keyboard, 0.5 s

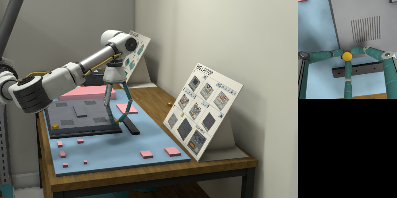R -120 494 1499, 0 100 -1, 39 0 92, 22, tips 0 -17 199, 16 6 199, -14 11 200. Base. Camera 553, 0 27 96, 100 -1 0

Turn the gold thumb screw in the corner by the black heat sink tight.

> w1 q15 x19 thumb 0 8 -3 index -8 -5 -4 middle 10 -5 -4
